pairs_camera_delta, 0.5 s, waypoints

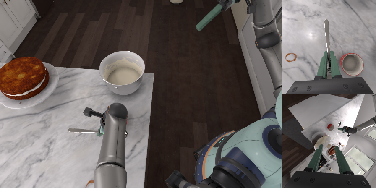R 221 -252 659, -68 63 38, -32 21 -92, 40. L -172 160 739, -42 43 80, 14 -84 53, 8. Camera 791, -3 -55 -84

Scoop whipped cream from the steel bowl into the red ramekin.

R: position x=+0 y=+0 z=+0 | L: position x=+53 y=-80 z=-30 rotation rx=+3.6 ry=+22.7 rz=+21.8 grip=-8
